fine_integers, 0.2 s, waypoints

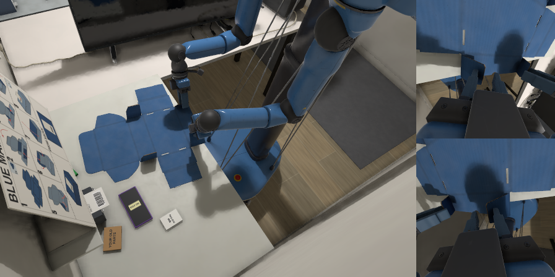R 382 -73 869, 0 43 -90, 0 -90 -43, 35. L 382 74 868, 0 -43 -90, 0 -90 43, 35. Base. Camera 685 654 1877, -28 -44 -85, -92 38 11
38165,-7342,86888,-26951,-36,-8,3516,38211,7415,86808,26957,3,-59,3484,0,0,0

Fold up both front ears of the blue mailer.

38243,-5288,84659,-26946,-25,44,3514,38155,5362,84578,26886,-41,27,3482,24,7,-2
